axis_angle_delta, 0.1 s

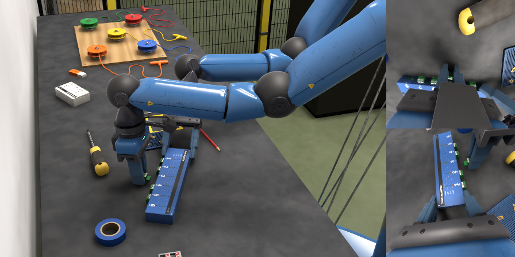R 566 137 873, 7 70 -71, 100 -10 0, 60. L 650 228 868, -9 2 -100, -16 -99 -1, 15. Base. Camera 475 1090 1565, 5 -84 -54, -100 -6 0

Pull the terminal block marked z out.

right position: 0.2 0.0 -0.1; rotation: 0.00 0.02 -1.00 1.0; gripper: 5.0
left position: -0.1 0.2 -0.2; rotation: -0.04 0.60 0.80 2.5; gripper: 0.0
base: 0.0 0.0 0.0
